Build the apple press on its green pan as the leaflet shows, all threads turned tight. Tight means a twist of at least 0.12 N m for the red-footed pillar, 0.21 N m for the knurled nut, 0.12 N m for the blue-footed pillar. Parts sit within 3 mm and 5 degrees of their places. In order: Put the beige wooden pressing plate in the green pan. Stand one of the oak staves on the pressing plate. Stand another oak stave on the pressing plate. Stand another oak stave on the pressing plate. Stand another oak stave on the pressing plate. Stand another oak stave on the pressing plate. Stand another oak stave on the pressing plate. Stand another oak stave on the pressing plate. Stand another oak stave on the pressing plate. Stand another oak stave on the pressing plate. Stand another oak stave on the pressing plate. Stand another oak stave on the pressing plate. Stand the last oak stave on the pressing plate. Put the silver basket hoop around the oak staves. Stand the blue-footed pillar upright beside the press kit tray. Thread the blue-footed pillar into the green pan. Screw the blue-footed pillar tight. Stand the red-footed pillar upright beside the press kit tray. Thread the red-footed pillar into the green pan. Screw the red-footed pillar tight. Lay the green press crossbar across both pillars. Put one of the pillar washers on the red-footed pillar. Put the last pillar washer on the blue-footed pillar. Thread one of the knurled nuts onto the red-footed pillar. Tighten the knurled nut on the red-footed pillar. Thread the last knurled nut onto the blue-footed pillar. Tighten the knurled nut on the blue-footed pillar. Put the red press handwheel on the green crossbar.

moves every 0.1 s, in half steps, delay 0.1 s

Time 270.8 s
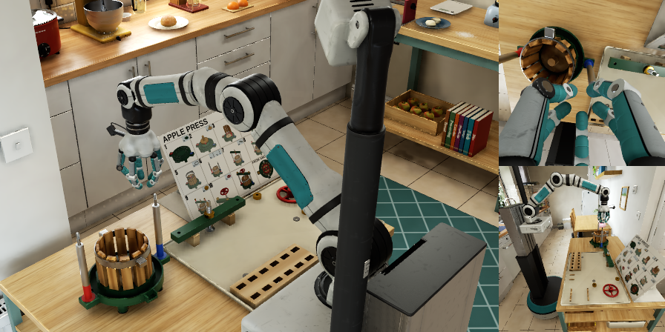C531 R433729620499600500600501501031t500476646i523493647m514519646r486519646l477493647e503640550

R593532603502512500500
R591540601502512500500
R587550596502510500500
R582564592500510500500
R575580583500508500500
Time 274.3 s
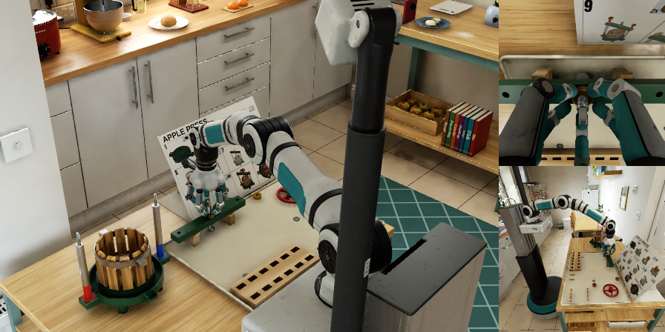C531 R470783662500600500599500485031t500477646i522493647m514519646r486519646l478493647e513678579

Rt500504500i495502500m497496500r503496500l505502500
Rt500504500i495502500m497496500r503496500l505502500
Rt500504500i494502500m497496500r503496500l505502500
Rt500504501i494502500m497496500r503496500l506502500
Rt500504500i494502499m500499499r503496499l506502499
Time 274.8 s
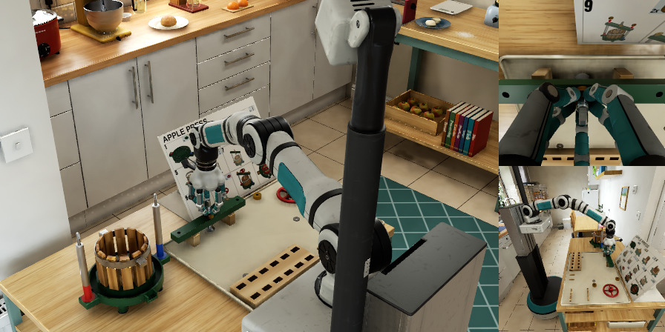C531 R470783662500600500599500485017t500484646i515495647m510513647r490513647l485495647e513678579

Rt500505500i499500499m500500499r500500499l501500499
Rt500506500l501500499
Rt500507496i487504493m492490494r507490494l512504493
Rt500515489i474508483m485479484r516479484l525508484
Rt500523482i465511472m479471473r521471473l533511473
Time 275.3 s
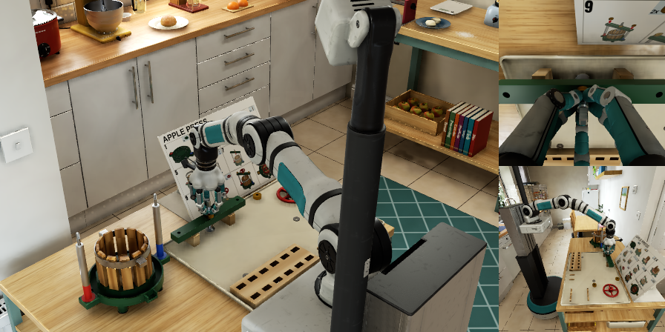C531 R470783662500600500599500485013t500488648i513496647m509513647r491512647l488496647e513678579

Ri466512472r521472473l533511473
Ri468512472
Rt500521484i468512473
R502496498l531512473
R502482498i468513473
R502460498
R502426498
R502394498
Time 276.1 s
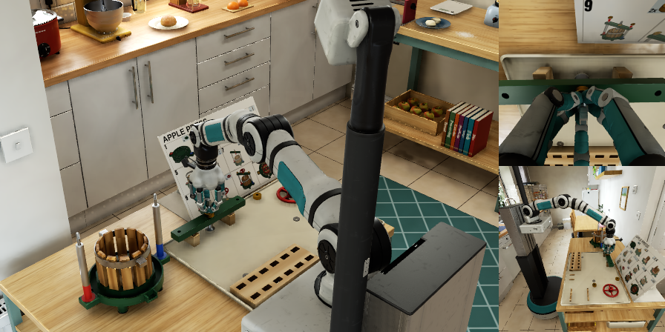C531 R470780662500600500599499485009t500490645i510496646m508511646r492510646l490497646e514676579

R500372496
R499360492
R498358478m479473474r522474474
R498362460500502500500
R494372437
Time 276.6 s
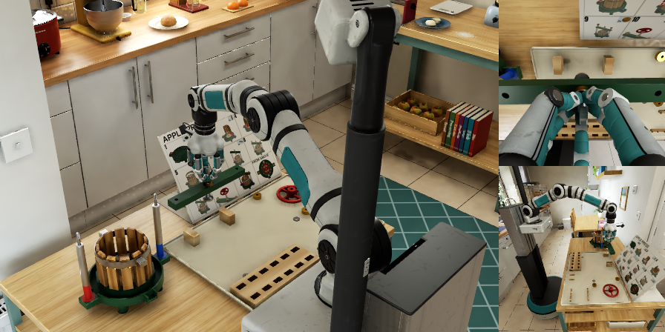C531 R470749660500600500599500485009t500490645i510496646m508511646r492510646l490497646e516657573

R489384419t500520485i469513473m478473473r522473473
R483396406500502500500
R474408395
R464422388
R452434387
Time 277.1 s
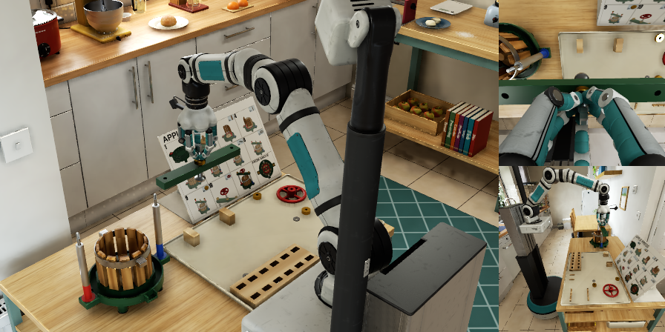C531 R466720638500600501599501484009t500490645i510496646m508511646r492511646l490497646e520632554

R438446390498498500500
R421458396
R406472405498498500500
R393486418498498500500
R383502435t500520486i469514473m478473472l531512474
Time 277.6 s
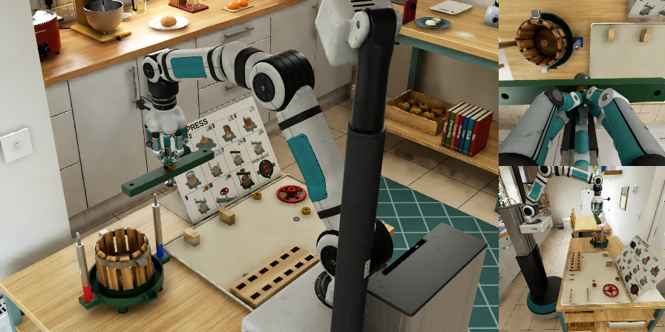C531 R447708610500600501599500485009t500490645i510496646m508511646r492511646l490497646e517623539

R384518451
R394538468
R417550482
R457548492
R490532497
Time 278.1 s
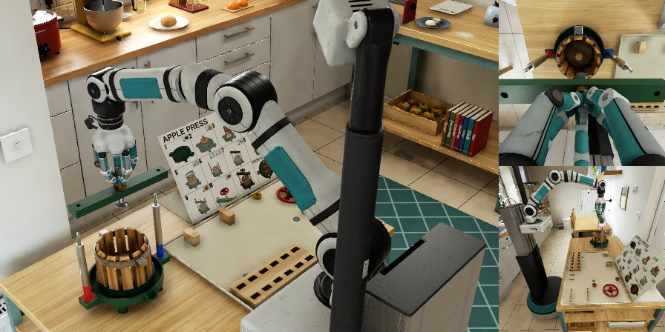C531 R417716598501600500599499485009t500490645i510497646m508511646r492511646l490497646e500636540

R506512501
hold
hold
hold
hold
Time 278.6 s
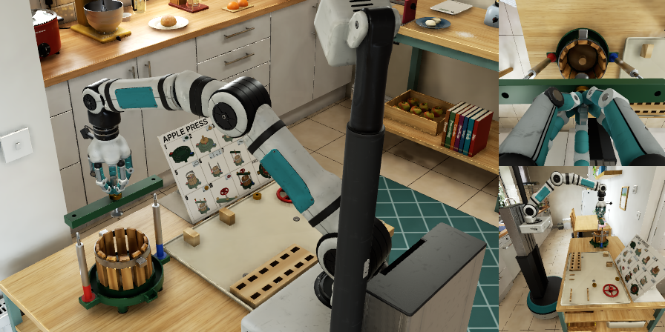C531 R416722598500600500599500485009t500490645i510497646m508511646r492511646l489497646e498638541

Rm477473472r523473472
R506492501
R506492503
Rt500519487i470514474m478473472
hold
hold
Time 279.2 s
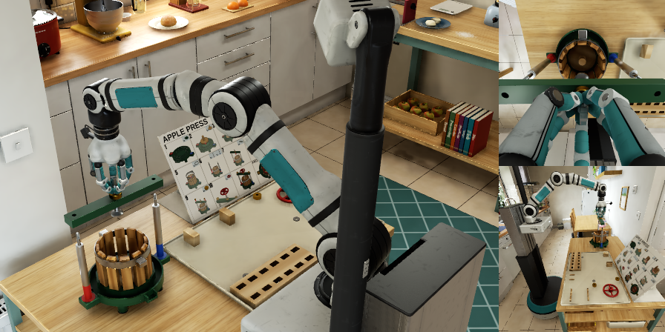C531 R416722598500600500599500485009t500490645i510497646m508511646r492511646l489497646e498638541

R504506498
R504518500500500498500
R504524500500500496500
R502520500
R504510498
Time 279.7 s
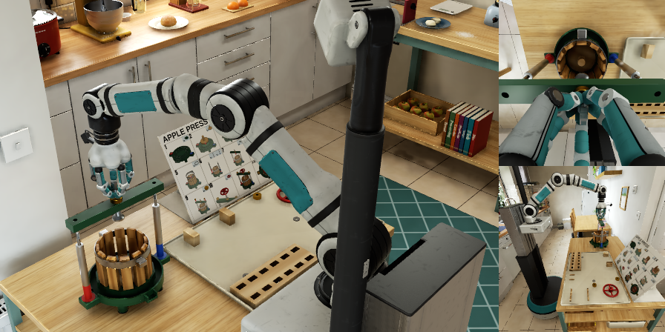C531 R416726598501600500599499485009t500490645i510497646m508511646r492511646l489497646e497639541

Ri470515474m477473471r524473471
hold
hold
hold
R502492500500498498500
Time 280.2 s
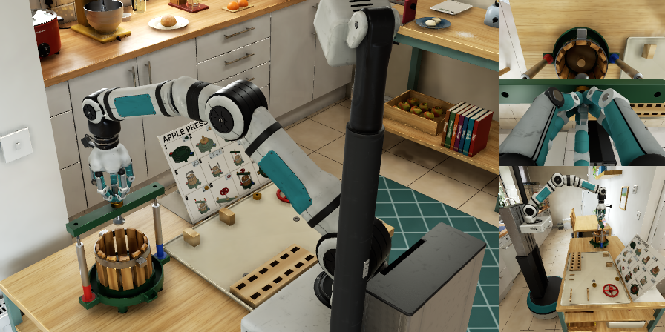C531 R416728598502600500599498485009t500490645i511497646m508511646r492511646l489497646e497640542

R502492500
hold
hold
R506496501t500518487l530511475
R504498500
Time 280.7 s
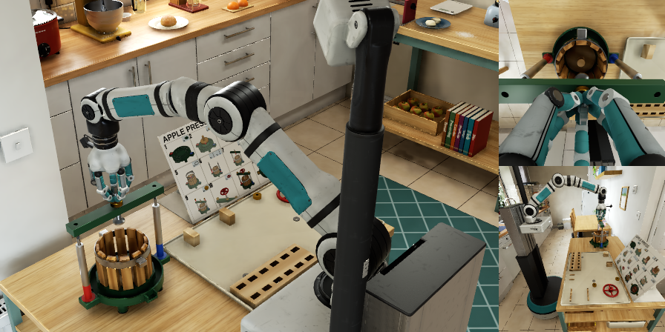C531 R415728598503600500599497486009t500490645i511497646m508511646r492511646l489497646e496640542

R504502500
R504504498
R504504498
R504502500
R504498500
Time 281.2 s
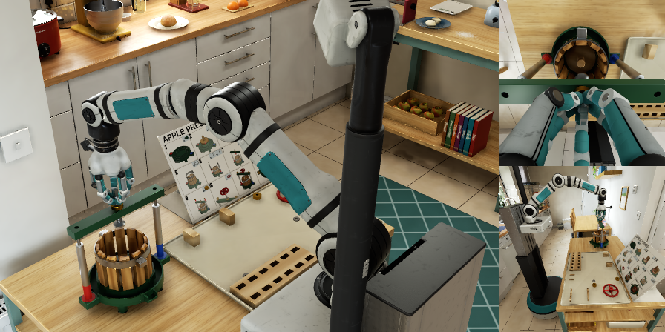C531 R416730598503600500599497486009t500490645i511497646m508511646r492511646l489497646e496641542

hold
hold
R504510500
R504528500t500517488i471515475r525473470l530512475
R504532498
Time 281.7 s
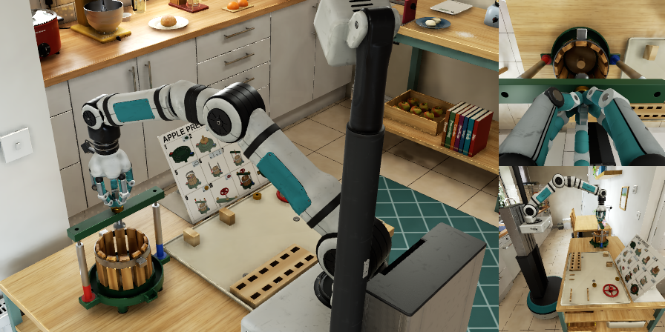C531 R416733598503600500599497486009t500490645i511497646m508511646r492511646l489497646e496641542

R504522500
R506514503
hold
R506514503
hold
